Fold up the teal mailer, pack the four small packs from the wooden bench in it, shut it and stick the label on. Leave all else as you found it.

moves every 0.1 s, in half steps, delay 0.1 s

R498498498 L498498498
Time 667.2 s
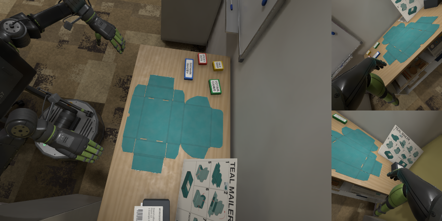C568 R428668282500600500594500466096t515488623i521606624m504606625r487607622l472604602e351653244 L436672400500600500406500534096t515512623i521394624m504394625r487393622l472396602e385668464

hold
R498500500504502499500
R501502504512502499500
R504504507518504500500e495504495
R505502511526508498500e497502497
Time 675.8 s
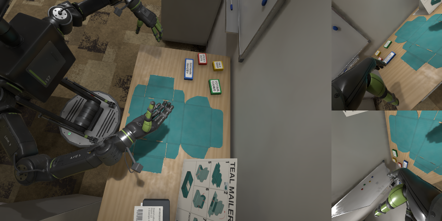C568 R497635308551444565551581530096t515488623i521606624m504606625r487607622l472604602e387666260 L481672419500600500406500535096t515512623i521394624m504394625r487393622l472396602e431668484

R498476500522500505500
R500470500530498508500e505496503
R500462498537498510500e505496503
R501456496544498513500e507496505
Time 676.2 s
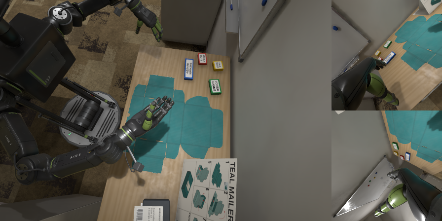C568 R498628307555434552546575547096t515488623i521606624m504606625r487607622l472604602e388666260 L481672420500600500406500535096t515512623i521394624m504394625r487393622l472396602e431668484

R501454494551496515500e507496505
R502452489558494520500e505498505
R505452487564492523500e508496507
R507454484569490526500e508494507
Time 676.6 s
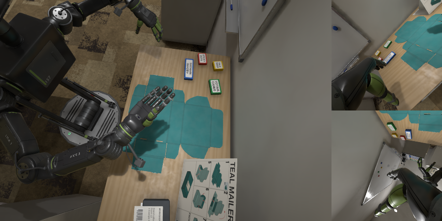C568 R499619305562427527535557574096t515488623i521606624m504606625r487607622l472604602e389665261 L481672419500600500406500535096t515512623i521394624m504394625r487393622l472396602e431668484

R508458482574488529500e508496507
R510462481579486532500e508494507
R513470483582482535500e510492508
R513476483584480539500
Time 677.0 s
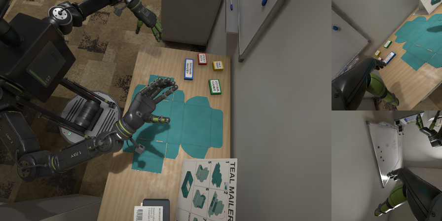C568 R504610299581442491515505599096t515488623i521606624m504606625r487607622l472604602e391662263 L481672420500600500406500535096t515512623i521394624m504394625r487393622l472396602e431668484

R513484487587476540500
R515494495587474542500
R519502504588474548500
R523514520590476556500
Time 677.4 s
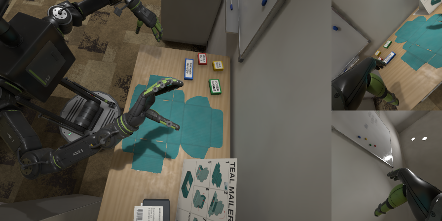C568 R509611298597484482506444583096t515488623i521606624m504606625r487607622l472604602e394661265 L481672419500600500406500535096t515512623i521394624m504394625r487393622l472396602e431668484

R524530542588478566500e521480520 Le502502500
R518548555580482573500e519484522
R511566549561492571500e519486520
R504576520539506565500e514492515 Le502502498
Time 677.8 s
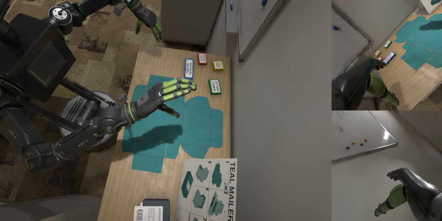C568 R513624309591542501538417541096t515488623i521606624m504606625r487607622l472604602e398657270 L481672420500600500406500535096t515512623i521394624m504394625r487393622l472396602e430667484

R500586492522514561500e509502512
R492590475514520556500e510502510
R485586469510524553500e508500508
R476580466507524552500e506504509
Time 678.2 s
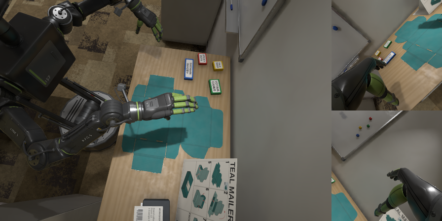C568 R512642306568573499571434525096t515488623i521606624m504606625r487607622l472604602e400657271 L481672419500600500406500535096t515512623i521394624m504394625r487393622l472396602e431668484

R470576468507522550500e508506510
R465566471506522546500e508506510
R459558474505522542500e506502507
R458554477505520540500e506502507
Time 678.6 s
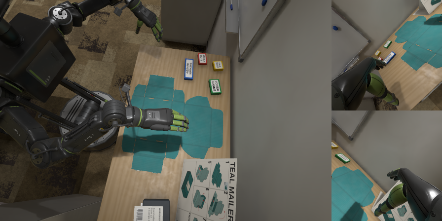C568 R503662299533594494594467505096t515488623i521606624m504606625r487607622l472604602e401659273 L481672420500600500406500535096t515512623i521394624m504394625r487393622l472396602e431668484

R459544480504518536500e508502508
R460536484503516532500e506502509
R462528486502514528500e506502507
R465522489503512524500e506502507
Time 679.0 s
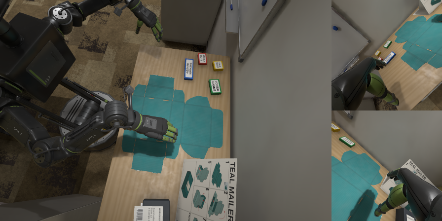C568 R495670295510599494599489494096t515488623i521606624m504606625r487607622l472604602e402660274 L481672420500600500406500535096t515512623i521394624m504394625r487393622l472396602e431668484

R470518492502510520500
R476512495502506516500
R483508496501504512500
R489502496
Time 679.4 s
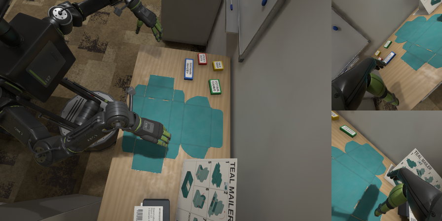C568 R488674294495600496599504487096t515488623i521606624m504606625r487607622l472604602e403660275 L481672420500600500406500535096t515512623i521394624m504394625r487393622l472396602e431668484

R493500497500502502500
hold
R498498498
hold
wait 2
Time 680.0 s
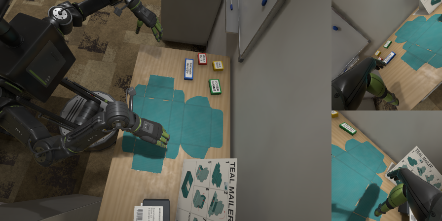C568 R488674294494600496599506486096t515488623i521606624m504606625r487607622l472604602e402660275 L481672420500600500406500535096t515512623i521394624m504394625r487393622l472396602e431668484

R498496498
R495494497
hold
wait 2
R497532470t500504501i500498501m500499500r500497500l500498501 L514514470502496500500t500490501i500510501m500511500r500511500l500508504
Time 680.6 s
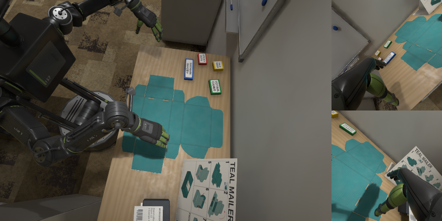C568 R487674293494600496599505486096t515488623i521606624m504606625r487607622l472604602e402659275 L481672420500600500406500535096t515512623i521394624m504394625r487393622l472396602e431668484

R497568441t500518504i500491503m500495501 L534530439502490502500t500489501i500512501m500512500r500512500l500509505
R499592420500500500500t500509503i500494502 L546542412505486503500t500486501i500513500m500512500r500512500
R499596420t500497499i500501500m500498500r500499500 L552548400504486501500t500497500i500499500m500501500l501505502
R503594440i500504499 L555554398504484501500t500487501i500506501m500504500r500507500l501506502
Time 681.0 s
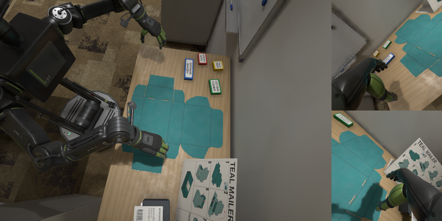C568 R488690280494600496599506486086t515499626i521599626m504602626r488604622l472602603e396670269 L489680405498600502404497528077t515499625i521408625m504407625r488406622l472404607e444674467

R509584465 L558558399504484501500t500496500i500505500m500505500r500504500l500502501
R515570486 L555562408504486501500i500503500m500505500r500503500l500503501
R516556498 L552564421504488499500t500501499i500502499m500504500
R509532502 L543562445502492500500t500487499i500505500m500504500
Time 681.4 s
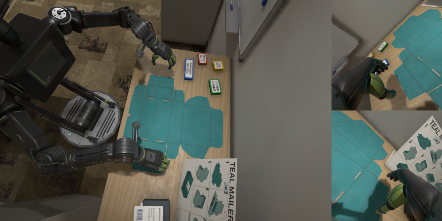C568 R490706273494600496599506486096t515491624i521603625m504603626r488603622l472602603e396676269 L500692386495600505402495518067t515493625i521412626m504411625r488411622l472408608e451678451

L532562468t499500500i500502500m500501500
L524560487500498498500t500503500i500499500
L517554494e494518499
L508532498
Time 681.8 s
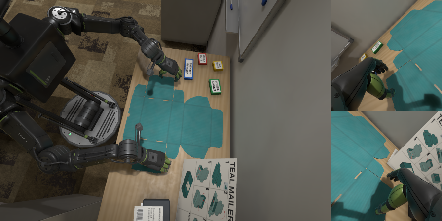C568 R491710274494600496599505486096t515491624i521603625m504603626r488603622l472602603e396677270 L509707378495600507401494514064t515492624i521413626m504413625r488412622l473410609e452683442

L502510502
hold
hold
hold
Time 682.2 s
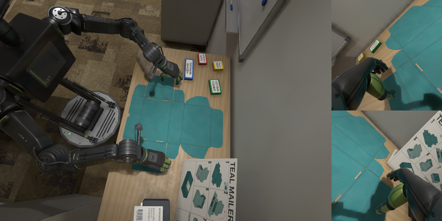C568 R491710274494600496599505486096t515491624i521603625m504603626r488603622l472602603e396677270 L510710378496600506401495514066t515493624i521412625m504413625r488412622l473410609e452684442

hold
R498498502 L496496501
L496494501
hold
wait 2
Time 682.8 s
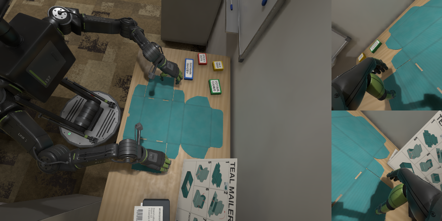C568 R492710274494600496599505486096t515491624i521603625m504603626r488603622l472602603e396677270 L510710378496600506401495514066t515493624i521412625m504413625r488412622l473410609e452684442

R496514501 L500516498
R494530501 L500532498
R492532502 L497532497
R493522504 L495520497
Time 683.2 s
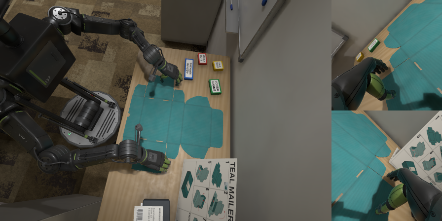C568 R491716274494600496599505486096t515491624i521603625m504603626r488603622l472602603e395680270 L510715377496600506401495514066t515493624i521412625m504412625r488412622l473410609e451686442

R491514506 L491514496
R491510506 L489510496
L491504498
hold
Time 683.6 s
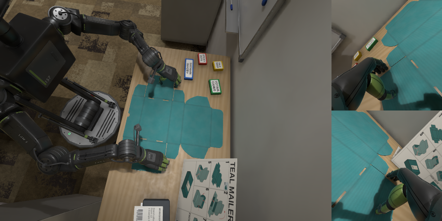C568 R490717275495600495599504486096t515491624i521603625m503605625r488603622l472602603e394682269 L508718377496600506401495514066t515493624i521412625m504412625r488412622l473410609e450688443

hold
R497504503m501497500
Rm501497501 L500502500
L498506500
Rm502496501 L498510500
R498498500500500500500 L498498500
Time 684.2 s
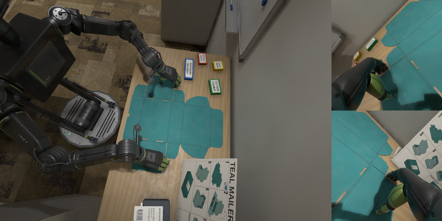C568 R490718275495600495599504486096t515491624i521603625m503605625r488603622l472602603e393682269 L508718376497600506401496514066t515493624i521413625m504412625r488412622l473410609e450688443

hold
Rm500497501
hold
hold
hold
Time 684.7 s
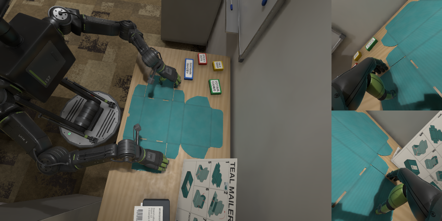C568 R490717275496600495599504486096t515491624i521603625m505602626r488603622l472602603e393682269 L508718376496600506401495514066t515493624i521412625m504412625r488412622l473410609e450688442

Rm500499500 B498500501
L498498502 B488497509
Rm500499500 Li500501500 B473493520
B460490529
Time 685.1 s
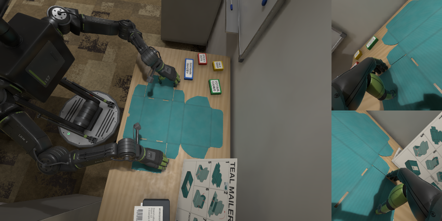C568 R488718279496600495599503488096t515491624i521604625m504603625r488603622l472602603e390682271 L504718382496600506401495511067t515493624i521410625m504412625r488412622l473410609e443688446

B453488534
Ri500499500 Li500503500 B454488533
Rm500501500 B463491527
Li500501500 B477495517
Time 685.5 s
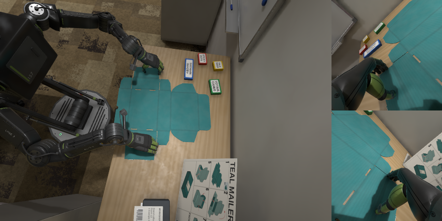C568 R476717294496600495600503497096t515491624i521602625m504601626r488603622l472602603e383682276 L483717398496600506400495503066t515494624i521413625m504412625r488412622l473410609e421688455

Li500499500
hold
Rm500501500
Rm500503500 Li500497500
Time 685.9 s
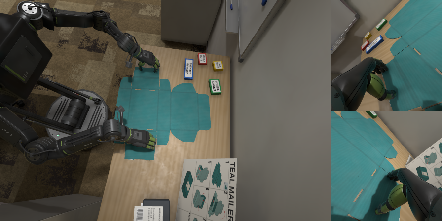C568 R476717297497600495600503499095t515491624i521603625m504600625r488603622l472602603e380682279 L480717400495600505400495501064t515494624i521416625m504413625r488412622l473410609e413688458

Rm500504500
Rm500504500 Li500495500
Rm500504500
Li500495501
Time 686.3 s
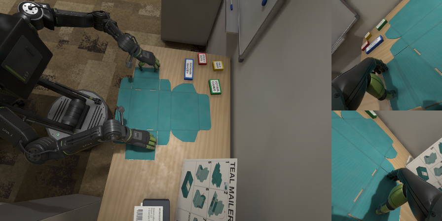C568 R475717297497600495600503499096t515491624i521603625m504601625r488603622l472602603e380682279 L480717400496600505400496501065t515494624i521415625m504412625r488412622l473410609e413688458

hold
Rm500504500 Li501495500
R500496500500500500500 L500496500500500500500
R500482500 L500484500
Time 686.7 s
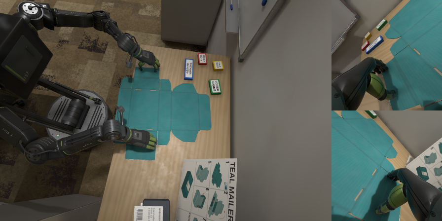C568 R475717297497600495600503499096t515491624i521603625m504605625r488603622l472602603e380682278 L480717400496600505400496501067t515494624i521410626m504412625r488412622l473410609e413688458

R501470496m500501500 L502470498i500500499
R512472479500502502500m500498500 L519474484500502500500i500503500
R526486459500504502500m500497500 L538488469500504500500
R528498459500504502500 L543498464
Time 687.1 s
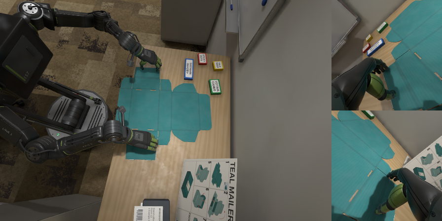C568 R479712293496600495600504498096t515491624i521603625m504604625r488603622l472602603e383678280 L485713397495600505400495502067t515494624i521412625m504412625r488412622l473410609e416685453

R520506471 L534504470500502500500
R510512488 L517512482
R498518500 L501522494
R493518506 L493520495
